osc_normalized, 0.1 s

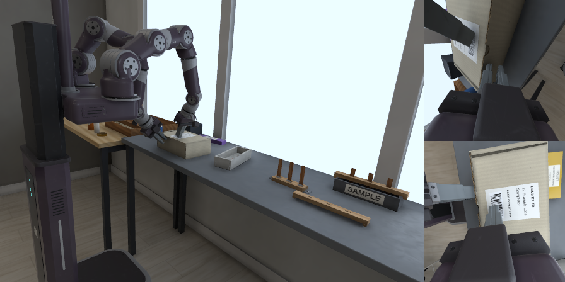R 449 -13 95, -2 45 -89, 100 6 1, 0. L 386 40 64, 69 4 -72, -72 -4 -69, 13. Base. Camera -382 -1111 445, 67 69 -26, 73 -68 6

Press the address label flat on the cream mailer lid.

[0.000, 0.000, 0.000, 0.000, 0.000, 0.000, 1.00, 0.000, 0.000, 0.000, 0.000, 0.000, 0.000, 0.72, 0.000, 0.000, 0.000]
